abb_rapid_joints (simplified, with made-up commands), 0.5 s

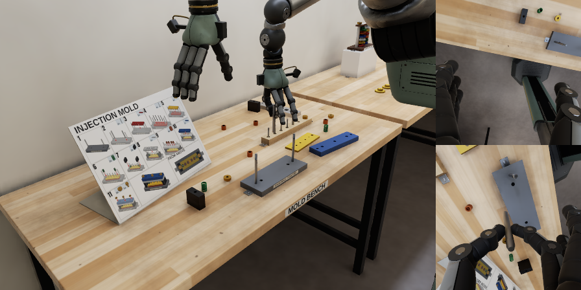R joints 101 14 -110 97 -71 13 17, 487 -24 206, -8 3 -100, -91 41 9, 5, tips 0 -13 144, 23 78 145, 0 10 146, -23 78 145. L joints -15 136 22 119 -65 38 -126, 438 350 413, 0 0 -100, 0 -100 0, 126, tips 0 76 145, 23 -74 147, 0 -74 147, -23 -74 147. Torso joints 877. Base. Camera -83 949 655, 57 -69 -45, -78 -62 -4
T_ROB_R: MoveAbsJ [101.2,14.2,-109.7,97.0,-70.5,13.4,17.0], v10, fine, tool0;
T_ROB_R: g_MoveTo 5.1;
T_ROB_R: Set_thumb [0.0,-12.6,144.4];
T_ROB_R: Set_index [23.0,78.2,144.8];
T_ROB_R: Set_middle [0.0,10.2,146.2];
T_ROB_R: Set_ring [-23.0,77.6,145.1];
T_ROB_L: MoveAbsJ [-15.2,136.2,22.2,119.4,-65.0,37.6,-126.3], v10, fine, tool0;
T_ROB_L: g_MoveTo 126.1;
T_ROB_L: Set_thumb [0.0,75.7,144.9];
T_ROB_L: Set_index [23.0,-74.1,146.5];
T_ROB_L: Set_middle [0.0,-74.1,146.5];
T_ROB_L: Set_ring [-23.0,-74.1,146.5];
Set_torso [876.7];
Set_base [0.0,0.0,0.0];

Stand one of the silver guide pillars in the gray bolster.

T_ROB_R: MoveAbsJ [96.3,-1.6,-107.8,86.4,-70.4,12.4,22.8], v300, fine, tool0;
T_ROB_R: g_MoveTo 0.0;
T_ROB_R: Set_thumb [0.0,-5.9,141.4];
T_ROB_R: Set_index [23.0,77.8,144.9];
T_ROB_R: Set_middle [0.0,-1.2,141.1];
T_ROB_R: Set_ring [-23.0,77.7,145.0];
T_ROB_L: MoveAbsJ [-15.3,136.3,22.4,119.4,-65.0,37.6,-126.1], v10, fine, tool0;
